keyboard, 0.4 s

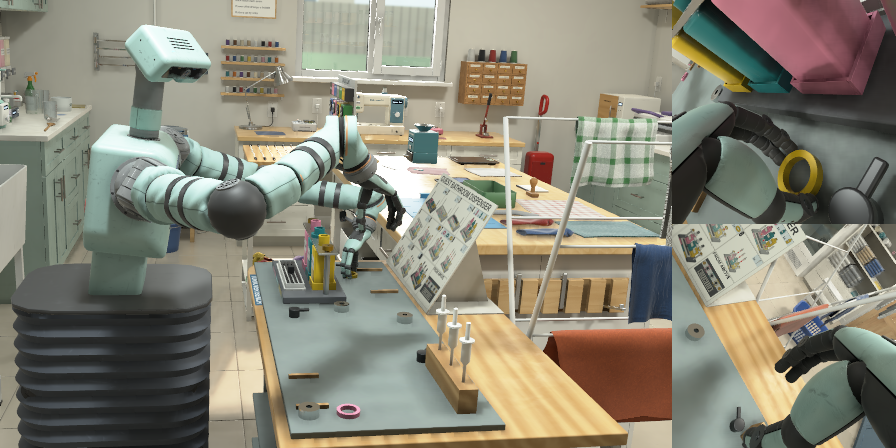R 96 357 1456, 0 100 0, 87 0 49, 52, tips 13 7 104, 20 71 105, 5 72 105. L 66 607 1952, 0 100 0, 35 0 94, 36, tips 12 -15 104, 20 -63 106, 6 -63 105. Base. Camera 631, 1 24 97, 100 -5 0

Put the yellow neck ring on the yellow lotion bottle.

L> x16 thumb 1 -6 -1 index 0 3 -1 middle -1 -1 -1
